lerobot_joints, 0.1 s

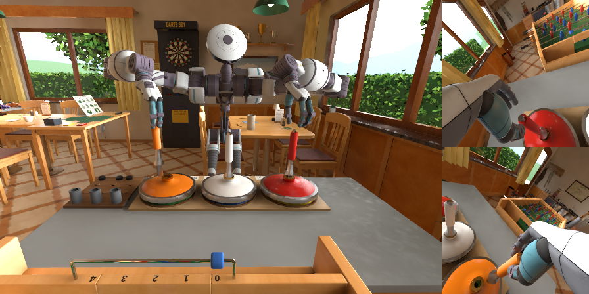R joints 147 67 -112 112 -92 54 -158, 723 -297 349, 0 0 -100, 90 43 0, 22, tips 22 36 153, 30 78 154, 6 79 155. L joints 118 61 -76 124 59 -98 81, 682 280 351, -1 1 -100, -90 -43 0, 50, tips 22 -23 153, 30 -93 154, 6 -93 154. Torso joints 405. Base. Camera 1563 -42 505, -96 1 -29, 1 100 1
{"right_j1.pos": 146.8, "right_j2.pos": 66.9, "right_j3.pos": -112.1, "right_j4.pos": 111.6, "right_j5.pos": -91.9, "right_j6.pos": 54.2, "right_j7.pos": -158.5, "right_grip.pos": 18, "right_thumb_x.pos": 21.7, "right_thumb_y.pos": 36.2, "right_thumb_z.pos": 152.6, "right_index_x.pos": 30.4, "right_index_y.pos": 77.7, "right_index_z.pos": 154.1, "right_middle_x.pos": 6.0, "right_middle_y.pos": 79.4, "right_middle_z.pos": 154.8, "left_j1.pos": 118.0, "left_j2.pos": 61.5, "left_j3.pos": -76.0, "left_j4.pos": 123.5, "left_j5.pos": 58.9, "left_j6.pos": -97.9, "left_j7.pos": 81.5, "left_grip.pos": 42, "left_thumb_x.pos": 21.9, "left_thumb_y.pos": -23.3, "left_thumb_z.pos": 153.1, "left_index_x.pos": 29.7, "left_index_y.pos": -93.4, "left_index_z.pos": 154.4, "left_middle_x.pos": 5.9, "left_middle_y.pos": -93.4, "left_middle_z.pos": 154.5, "t1.pos": 404.6, "forward.pos": 0.0, "left.pos": 0.0, "turn_left.pos": 0.0}

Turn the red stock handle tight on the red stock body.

{"right_j1.pos": 146.9, "right_j2.pos": 66.9, "right_j3.pos": -112.1, "right_j4.pos": 111.6, "right_j5.pos": -91.8, "right_j6.pos": 54.3, "right_j7.pos": -158.4, "right_grip.pos": 6, "right_thumb_x.pos": 23.6, "right_thumb_y.pos": 59.7, "right_thumb_z.pos": 144.7, "right_index_x.pos": 29.5, "right_index_y.pos": 62.8, "right_index_z.pos": 149.2, "right_middle_x.pos": 6.6, "right_middle_y.pos": 69.4, "right_middle_z.pos": 150.9, "left_j1.pos": 118.0, "left_j2.pos": 61.5, "left_j3.pos": -76.0, "left_j4.pos": 123.6, "left_j5.pos": 58.9, "left_j6.pos": -97.9, "left_j7.pos": 81.4, "left_grip.pos": 42, "left_thumb_x.pos": 21.8, "left_thumb_y.pos": -22.8, "left_thumb_z.pos": 153.0, "left_index_x.pos": 29.7, "left_index_y.pos": -93.6, "left_index_z.pos": 154.1, "left_middle_x.pos": 5.8, "left_middle_y.pos": -93.9, "left_middle_z.pos": 154.0, "t1.pos": 404.7, "forward.pos": -0.1, "left.pos": 0.2, "turn_left.pos": 0.0}
